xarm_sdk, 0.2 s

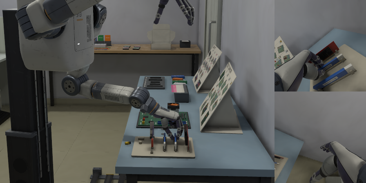R 451 17 1336, 0 0 -100, 100 0 0, 96, tips 15 -12 123, 21 106 124, 4 106 125, -13 107 122, -28 104 102. L 415 263 842, 25 5 -97, -94 -21 -26, 5, tips 15 -36 125, 24 -56 126, 6 -55 126, -10 -40 66, -21 -39 60. Base. Camera 749 -1410 1431, -28 93 -23, 96 29 0
right.set_servo_cartesian([450.8, 16.8, 1336.2, 180.0, 0.0, 90.0])
right.set_gripper_position(850)
right.move_thumb(14.9, -12.0, 123.1)
right.move_index(21.1, 105.6, 124.2)
right.move_middle(3.9, 106.3, 125.3)
right.move_ring(-12.6, 106.7, 121.6)
right.move_little(-28.1, 104.4, 102.2)
left.set_servo_cartesian([414.6, 263.4, 842.2, -164.9, -0.1, -77.8])
left.set_gripper_position(43)
left.move_thumb(14.9, -35.6, 125.0)
left.move_index(23.6, -55.6, 125.8)
left.move_middle(6.1, -55.2, 126.3)
left.move_ring(-9.8, -40.2, 66.2)
left.move_little(-21.4, -39.0, 60.1)
base.move(0.0, 0.0, 0.0)

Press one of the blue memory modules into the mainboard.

right.set_servo_cartesian([450.9, 17.2, 1335.8, 180.0, 0.0, 90.0])
left.set_servo_cartesian([414.4, 263.3, 840.9, -165.0, -0.1, -77.8])
left.set_gripper_position(0)
left.move_thumb(15.9, -49.6, 121.0)
left.move_index(22.6, -52.6, 123.8)
left.move_middle(6.1, -52.2, 123.3)
left.move_ring(-9.8, -40.2, 63.2)
left.move_little(-21.4, -39.0, 58.1)
base.move(0.0, 0.2, 0.0)
